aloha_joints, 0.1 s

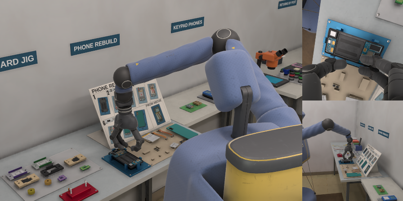R joints 116 8 -114 96 -70 28 140, 722 91 52, -7 -5 -100, 80 59 -9, 28, tips 0 -25 159, 15 26 161, -15 25 161. Torso joints 464. Base. Camera -699 555 935, 85 -34 -40, -37 -93 1
[2.031, 0.133, -1.992, 1.675, -1.230, 0.480, 2.443, 0.19, 0.000, -0.025, 0.159, 0.015, 0.026, 0.161, -0.015, 0.025, 0.161, 0.464, 0.000, 0.000, 0.000]

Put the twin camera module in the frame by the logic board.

[2.049, 0.153, -2.015, 1.703, -1.215, 0.467, 2.288, 0.14, 0.000, -0.024, 0.159, 0.015, 0.020, 0.160, -0.015, 0.021, 0.160, 0.464, 0.000, 0.000, 0.000]
